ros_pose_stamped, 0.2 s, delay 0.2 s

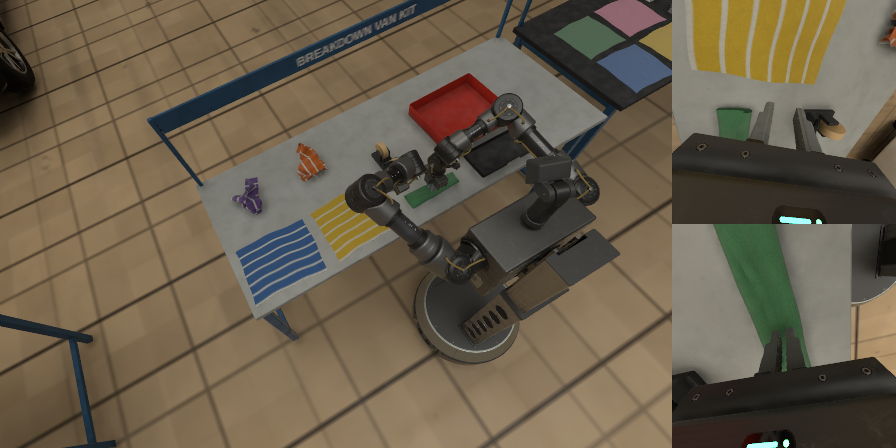R 456 20 47, 0 0 -100, -100 4 0, 8. L 514 207 146, 37 1 -93, 93 1 37, 28. Base. Camera -134 696 1407, 43 -15 -89, -48 -87 -9
right_pose: {position: {x: 0.4561, y: 0.0201, z: 0.0470}, orientation: {x: 0.694, y: -0.720, z: 0.001, w: 0.001}}
right_gripper: {position: 0.0077}
left_pose: {position: {x: 0.5144, y: 0.2067, z: 0.1458}, orientation: {x: 0.691, y: 0.697, z: 0.137, w: 0.133}}
left_gripper: {position: 0.0280}
base: {forward: 0.0000, left: 0.0000, turn_left: 0.000}

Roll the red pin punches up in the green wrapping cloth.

right_pose: {position: {x: 0.4786, y: 0.0184, z: 0.0452}, orientation: {x: 0.693, y: -0.721, z: 0.002, w: 0.001}}
right_gripper: {position: 0.0088}
left_pose: {position: {x: 0.5144, y: 0.2069, z: 0.1456}, orientation: {x: 0.691, y: 0.697, z: 0.137, w: 0.133}}
